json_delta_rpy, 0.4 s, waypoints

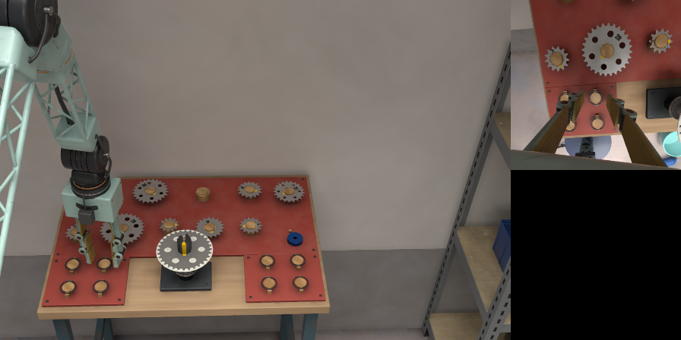R 662 -128 45, 0 0 -100, -21 -98 0, 57. Base. Camera -513 -428 1343, 76 -5 -65, -4 -100 3

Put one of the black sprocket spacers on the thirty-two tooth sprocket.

{"arm": {"position": {"x": -0.3, "y": 0.0, "z": -11.1}}}
